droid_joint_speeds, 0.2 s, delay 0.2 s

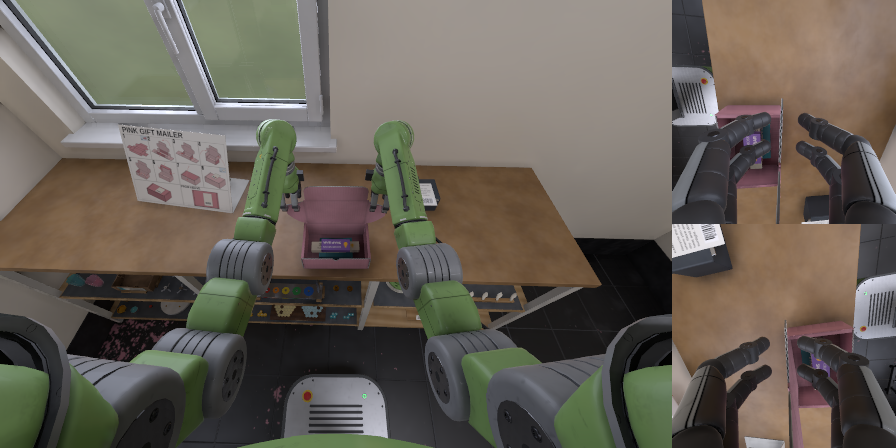R joints -7 22 45 44 48 -132 -117, 635 -134 1007, 10 0 -100, -99 14 -10, 30, tips 19 -23 147, 18 23 147, -18 23 147, -18 -23 146. L joints -6 23 47 38 46 -129 -127, 640 139 1005, 9 0 -100, 100 0 9, 29, tips 18 23 147, 18 -22 146, -18 -23 147, -18 23 146. Torso joints 789. Base. Head 0 54. Camera 109 0 1625, 58 0 -81, 0 -100 0

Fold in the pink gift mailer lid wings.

[0.00, 0.04, -0.10, -0.03, -0.08, 0.12, -0.07, 0.76, 0.000, 0.000, 0.000, 0.000, 0.000, 0.000, 0.000, 0.000, 0.000, 0.000, 0.000, 0.000, 0.00, 0.01, -0.09, 0.01, -0.07, 0.12, -0.07, 0.77, 0.000, 0.000, 0.000, 0.000, 0.000, 0.000, 0.000, 0.000, 0.000, 0.000, 0.000, 0.000, 0.000, 0.000, 0.000, 0.00, 0.00, 0.00]
